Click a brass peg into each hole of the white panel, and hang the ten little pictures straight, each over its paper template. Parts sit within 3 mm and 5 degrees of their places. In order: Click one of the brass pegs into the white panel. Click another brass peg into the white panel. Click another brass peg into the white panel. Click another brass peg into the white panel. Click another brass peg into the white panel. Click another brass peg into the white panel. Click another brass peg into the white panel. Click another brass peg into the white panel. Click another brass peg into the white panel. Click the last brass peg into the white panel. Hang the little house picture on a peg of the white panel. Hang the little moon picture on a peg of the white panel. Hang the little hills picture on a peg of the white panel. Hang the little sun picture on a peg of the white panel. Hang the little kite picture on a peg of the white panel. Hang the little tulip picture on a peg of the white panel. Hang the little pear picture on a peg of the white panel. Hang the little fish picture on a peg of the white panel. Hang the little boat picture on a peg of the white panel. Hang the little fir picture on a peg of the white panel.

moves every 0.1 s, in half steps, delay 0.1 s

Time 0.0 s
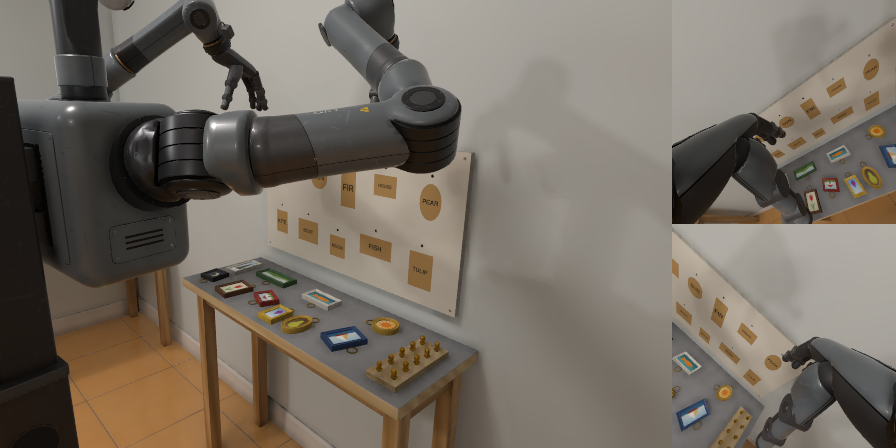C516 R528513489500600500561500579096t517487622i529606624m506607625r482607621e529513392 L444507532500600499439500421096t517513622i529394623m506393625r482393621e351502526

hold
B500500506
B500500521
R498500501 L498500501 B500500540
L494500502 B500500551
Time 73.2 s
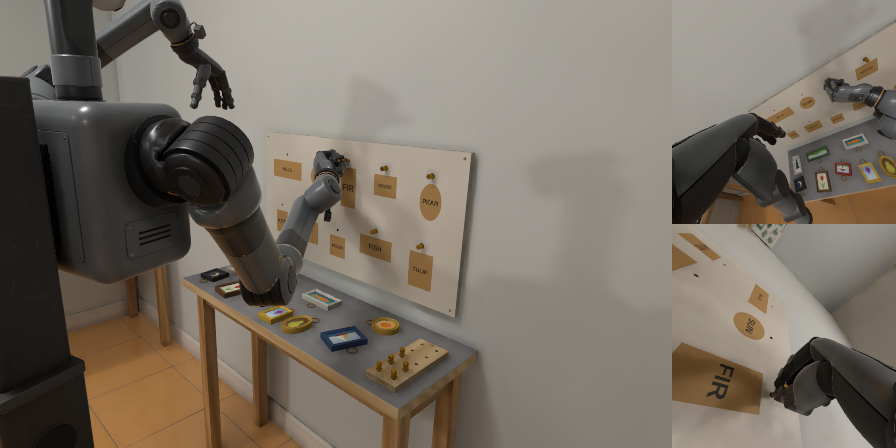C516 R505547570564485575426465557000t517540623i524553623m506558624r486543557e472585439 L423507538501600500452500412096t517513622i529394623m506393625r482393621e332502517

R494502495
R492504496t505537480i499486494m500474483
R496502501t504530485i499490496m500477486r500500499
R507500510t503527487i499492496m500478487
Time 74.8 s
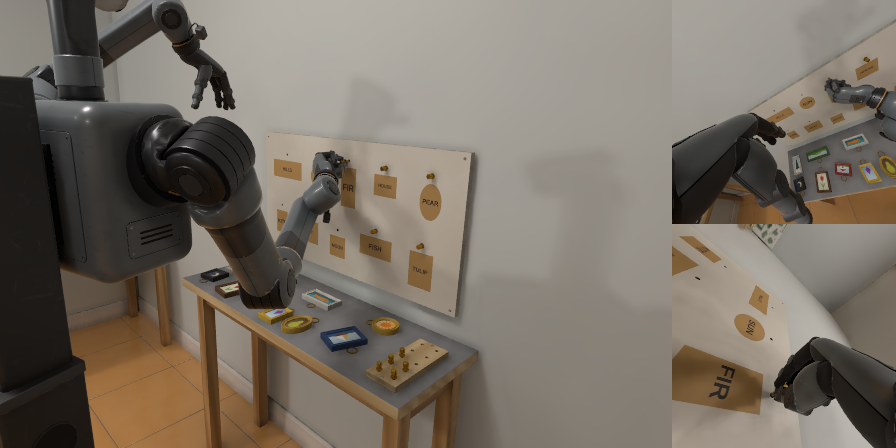C516 R505548569564485575426465557000t517540623i524553623m506558624r486543556e471586437 L423507538500600499452500412096t517513622i529394623m506393625r482393621e332502517

hold
Rt503532484i499489495m500477485
Rt504535481i499487493m500475483r500500501
R511502505t505538478i499485492m500473482
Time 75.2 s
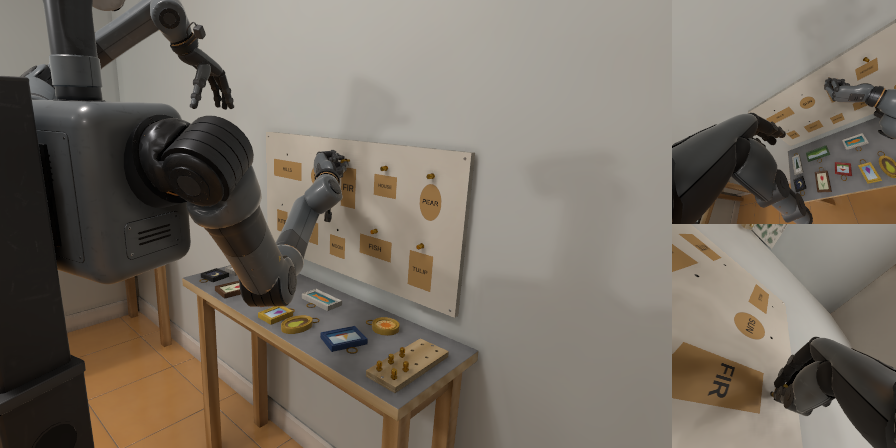C516 R505547570564485575426465557000t517540623i524554623m506558624r486543556e472585438 L423507538501600500453500412096t517513622i529394623m506393625r482393621e332502517

R507502502i499485493 L504502502
R500502497i499486494
R494502495
R489500498t505537480i499487494m500474483 L501500502
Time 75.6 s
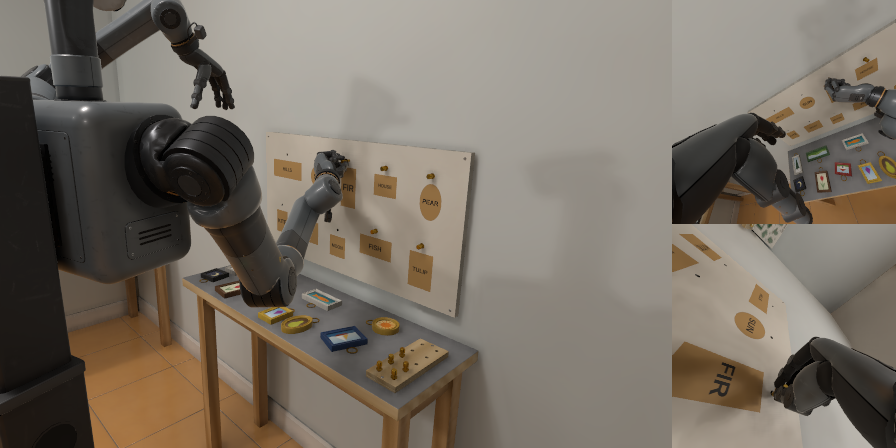C516 R505548569564485575426465557000t517540623i524553623m506557624r486543557e472586438 L423507538500600500452500412096t517513622i529394623m506393625r482393621e332502517

R494496505t503531485i499490496m500477486r500500499
R505496511t502527487i499492496m500479487
R511498512
Rt503530485i499491496m500478486
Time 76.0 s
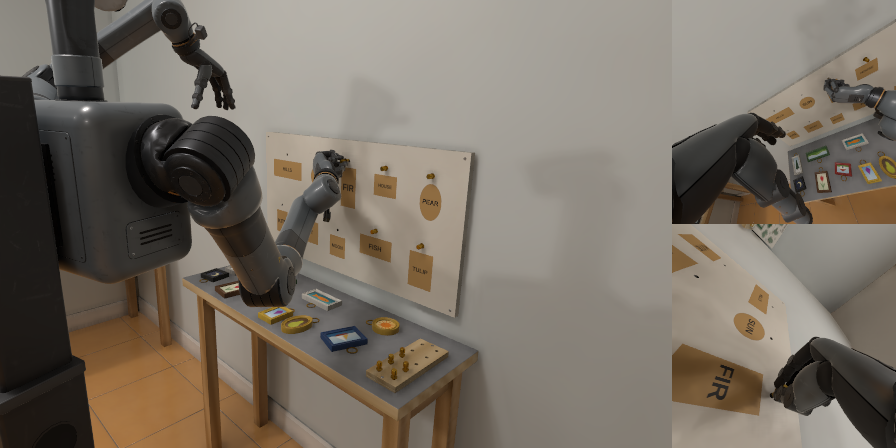C516 R505547570564485575426465557000t517539623i524553623m506557624r486543556e471585439 L423507538500600500452500412096t517513622i529394623m506393625r482393621e332502517

R508502507t504534483i499489496m500476485
Rt504537479i499487494m500474483r500500501 L502502503
R508502507t505539477i499485493m500474482
R502502499i499486493
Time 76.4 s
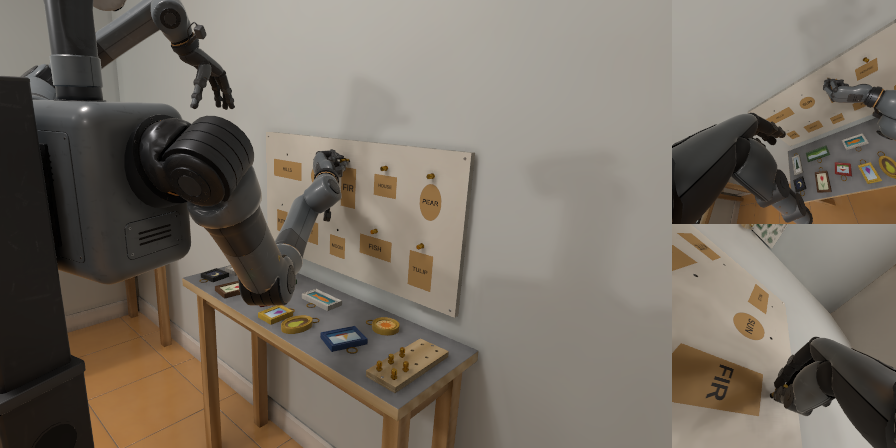C516 R505547570564485575426465557000t517539623i524553623m506557624r486543556e471585439 L423507538501600500452500412096t517513622i529394623m506393625r482393621e332502517

R487504482
R478504476t505537479i499487494m500474483
R484500482t503531485i499491496m500477486r500500499
Rt502527487i500493497m500478487
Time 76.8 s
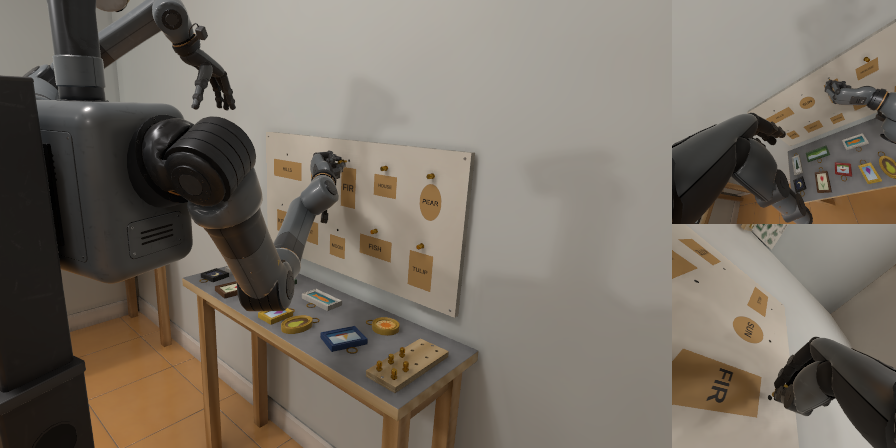C516 R503548568565485575426465557000t517540623i524553623m506557624r486543557e470587436 L424508538500600499452500412096t517513622i529394623m506393625r482393621e332502517

hold
hold
hold
hold
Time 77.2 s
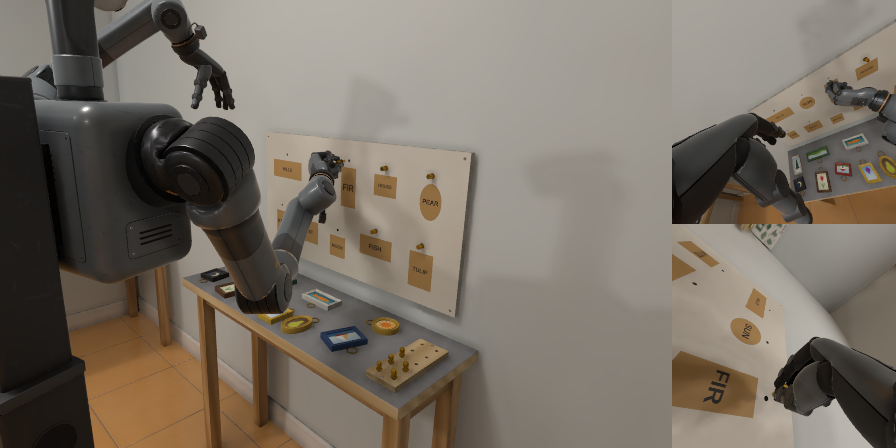C516 R502548567565485575426465557000t517539623i524553623m506558624r486543556e470588435 L423507538500600500452500412096t517513622i529394623m506393625r482393621e332502517

R502500499
hold
hold
hold
